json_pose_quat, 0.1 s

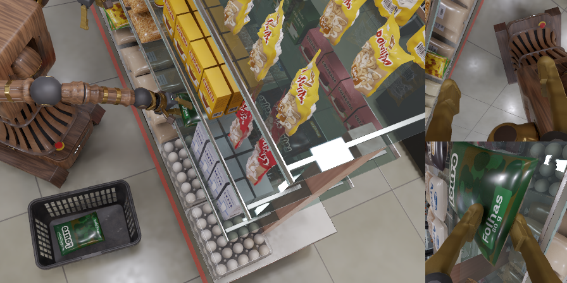R 705 100 666, 62 48 -62, -50 -37 -79, 35. L 289 208 839, 0 0 -100, 0 -100 0, 100. Camera 859 -657 2030, 0 44 -90, 92 35 17
{"right": {"position": [0.705, 0.100, 0.666], "rotation": [0.393, -0.805, 0.402, -0.192], "gripper": 0.035}, "left": {"position": [0.289, 0.208, 0.839], "rotation": [0.000, -1.000, 0.001, 0.002], "gripper": 0.100}}

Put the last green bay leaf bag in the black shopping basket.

{"right": {"position": [0.698, 0.094, 0.676], "rotation": [0.366, -0.817, 0.409, -0.177], "gripper": 0.021}}
